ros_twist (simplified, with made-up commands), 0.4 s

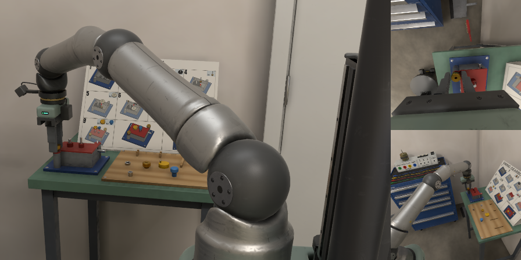R 505 -545 63, 0 -1 -100, -4 -100 1, 27. Base. Camera 103 604 502, 2 -95 -31, -100 -4 4

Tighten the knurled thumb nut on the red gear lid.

twist: {linear: {x: -0.001, y: 0.001, z: 0.001}, angular: {x: 0.00, y: 0.00, z: 2.02}}
gripper: {position: 0.027}
cmd_vel: {linear: {x: 0.000, y: 0.000}, angular: {z: 0.000}}
